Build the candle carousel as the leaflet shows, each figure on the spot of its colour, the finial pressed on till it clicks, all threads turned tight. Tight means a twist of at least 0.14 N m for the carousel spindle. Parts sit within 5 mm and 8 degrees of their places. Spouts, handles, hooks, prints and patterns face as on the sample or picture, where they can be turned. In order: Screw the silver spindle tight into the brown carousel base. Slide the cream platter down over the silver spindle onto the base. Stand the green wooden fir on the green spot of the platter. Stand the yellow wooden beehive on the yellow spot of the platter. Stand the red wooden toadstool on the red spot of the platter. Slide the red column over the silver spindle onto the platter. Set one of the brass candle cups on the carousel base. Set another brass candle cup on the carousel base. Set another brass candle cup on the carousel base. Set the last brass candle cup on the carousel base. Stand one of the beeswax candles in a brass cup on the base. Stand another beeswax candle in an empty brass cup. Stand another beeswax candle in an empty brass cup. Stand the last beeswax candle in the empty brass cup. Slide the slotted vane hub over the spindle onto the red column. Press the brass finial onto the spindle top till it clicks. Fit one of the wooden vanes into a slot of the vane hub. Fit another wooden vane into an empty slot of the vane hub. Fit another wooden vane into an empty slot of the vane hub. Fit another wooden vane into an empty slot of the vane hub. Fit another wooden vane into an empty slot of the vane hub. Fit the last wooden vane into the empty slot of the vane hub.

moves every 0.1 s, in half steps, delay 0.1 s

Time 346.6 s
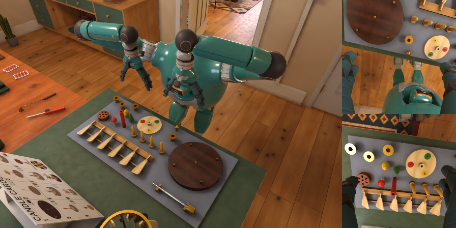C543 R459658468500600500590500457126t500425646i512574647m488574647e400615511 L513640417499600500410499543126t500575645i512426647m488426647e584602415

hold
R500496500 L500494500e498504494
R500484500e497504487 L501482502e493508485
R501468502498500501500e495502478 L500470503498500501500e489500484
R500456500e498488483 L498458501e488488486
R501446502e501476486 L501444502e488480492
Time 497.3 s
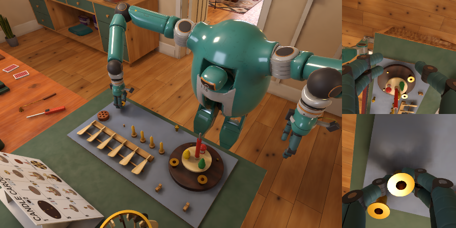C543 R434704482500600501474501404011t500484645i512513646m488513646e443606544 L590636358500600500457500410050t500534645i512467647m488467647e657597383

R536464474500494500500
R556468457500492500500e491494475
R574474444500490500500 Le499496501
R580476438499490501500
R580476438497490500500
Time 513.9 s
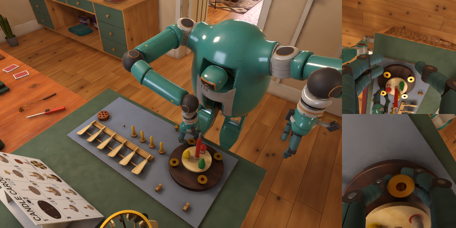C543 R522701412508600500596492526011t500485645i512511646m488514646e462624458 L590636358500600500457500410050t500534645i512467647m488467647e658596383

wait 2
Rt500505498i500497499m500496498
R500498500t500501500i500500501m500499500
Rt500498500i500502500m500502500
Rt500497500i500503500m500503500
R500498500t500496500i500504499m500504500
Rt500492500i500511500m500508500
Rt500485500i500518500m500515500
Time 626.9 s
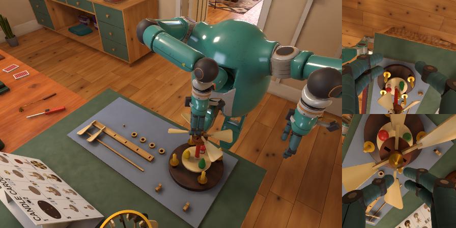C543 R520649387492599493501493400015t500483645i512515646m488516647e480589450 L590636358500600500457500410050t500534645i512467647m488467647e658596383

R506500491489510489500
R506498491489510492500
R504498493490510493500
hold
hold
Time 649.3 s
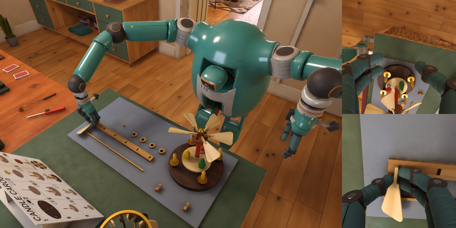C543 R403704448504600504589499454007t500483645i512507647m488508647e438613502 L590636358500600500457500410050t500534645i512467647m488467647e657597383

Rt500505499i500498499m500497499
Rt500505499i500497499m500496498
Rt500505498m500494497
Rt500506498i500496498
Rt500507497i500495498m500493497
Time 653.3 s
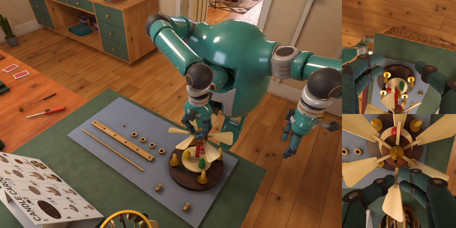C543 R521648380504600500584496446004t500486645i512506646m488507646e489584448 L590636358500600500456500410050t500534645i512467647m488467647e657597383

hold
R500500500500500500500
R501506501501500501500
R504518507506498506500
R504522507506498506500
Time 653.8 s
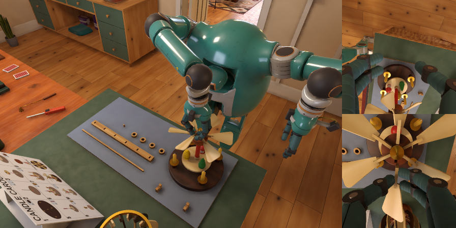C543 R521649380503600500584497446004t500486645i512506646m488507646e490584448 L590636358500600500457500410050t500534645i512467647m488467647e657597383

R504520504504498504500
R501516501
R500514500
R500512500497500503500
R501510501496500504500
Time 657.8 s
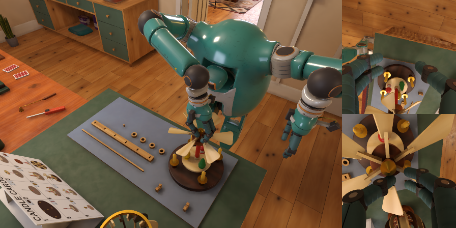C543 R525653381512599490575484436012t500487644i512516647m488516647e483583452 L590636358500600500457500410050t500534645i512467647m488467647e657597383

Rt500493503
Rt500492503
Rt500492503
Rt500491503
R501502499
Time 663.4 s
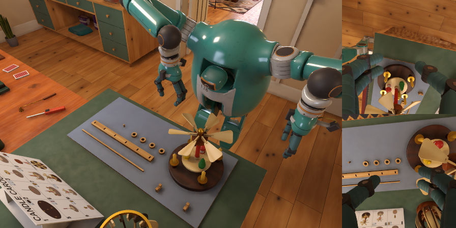C543 R496636420500600499578499437059t500461646i512538647m488537647e460568488 L590636358500600500457500410050t500534645i512467647m488467647e658597383

R474490561e477496564
R482496541
R492494520
hold
hold
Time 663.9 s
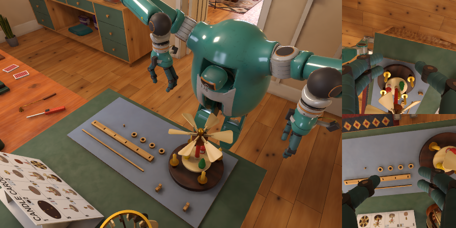C543 R491634433500600500577500436059t500461646i512538647m488537647e456568498 L590636358500600500457500410050t500534645i512467647m488467647e657597383

hold
hold
hold
hold
hold
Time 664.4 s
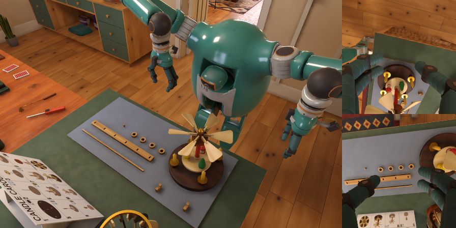C543 R491634433500600500577500436059t500461646i512538647m488537647e456568498 L590636358500600500457500410050t500534645i512467647m488467647e657597383

hold
hold
hold
hold
hold
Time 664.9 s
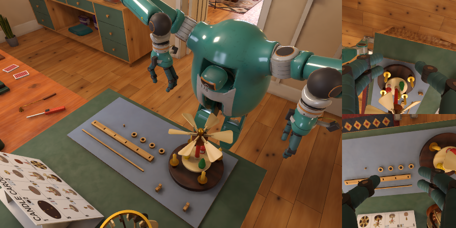C543 R491634433500600500577500436059t500461646i512538647m488537647e456568498 L590636358500600500457500410050t500534645i512467647m488467647e657597383

done
